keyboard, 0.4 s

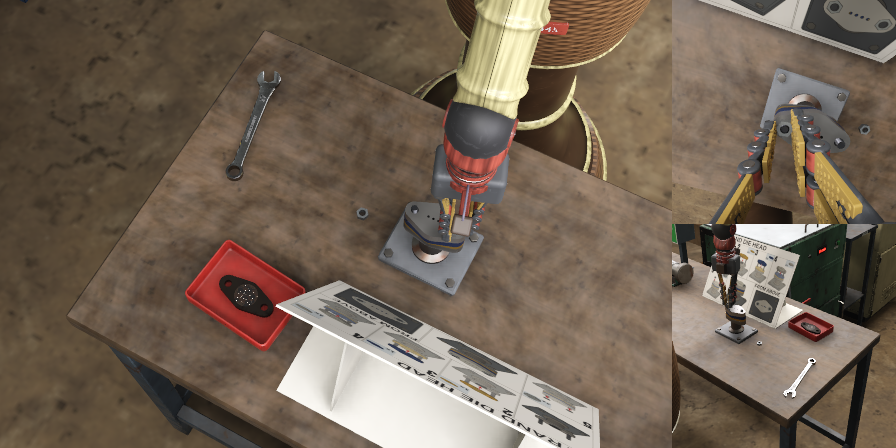R 146 1224 562, 1 100 0, -99 1 15, 16. Camera 1356, -2 91 42, 100 2 0

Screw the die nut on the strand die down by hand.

> a1 f1 q23 z15
